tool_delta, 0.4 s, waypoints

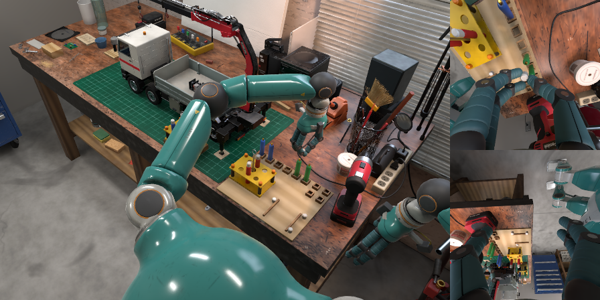R 341 746 478, -25 94 22, -67 0 -74, 110, tips 0 -64 146, 12 63 147, -12 63 147. L 249 768 813, -5 100 0, 92 4 38, 3, tips 0 11 146, 12 -12 147, -12 -5 145. Base. Camera 1735, 0 69 73, 100 0 0

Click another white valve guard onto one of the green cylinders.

R500500500500500500501t500500500i500500500m500500500 L504506510499501500497t500496498i500506498m500500500 B500500500
